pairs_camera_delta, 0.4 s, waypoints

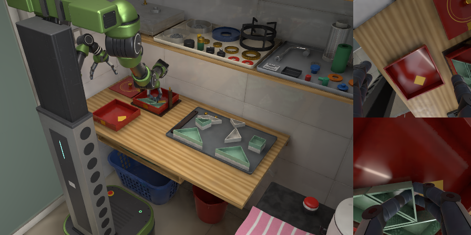R -136 -123 2101, 12 79 60, 98 -17 3, 0, tips 0 -6 144, 12 7 146, -12 8 145. L -441 -261 1943, 1 81 59, 94 -20 26, 126, tips 0 75 145, 12 -74 147, -12 -74 147. Base. Camera 1183, -1 -81 -59

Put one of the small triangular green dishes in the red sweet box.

R: position x=+0 y=+2 z=-1 rotation rx=+0.1 ry=+0.0 rz=+0.0 thumb thumb_x=+0 thumb_y=+20 thumb_z=-12 index index_x=+0 index_y=-20 index_z=-10 middle middle_x=+0 middle_y=-20 middle_z=-11 | L: position x=+0 y=+0 z=+0 rotation rx=+0.0 ry=+0.0 rz=+0.1 | base forward=+0 left=+0 turn_left=+0.0
